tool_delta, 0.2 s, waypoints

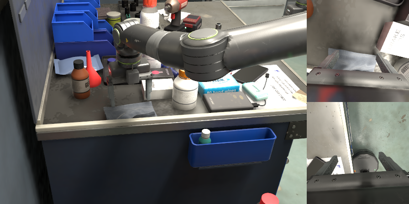R 547 504 1228, 0 100 0, 99 0 15, 110. L -54 567 881, 2 100 2, 95 -2 32, 99. Camera 1496, 1 55 84, 100 -3 0

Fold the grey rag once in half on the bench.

R500500500500500500500 L497496468501501498502
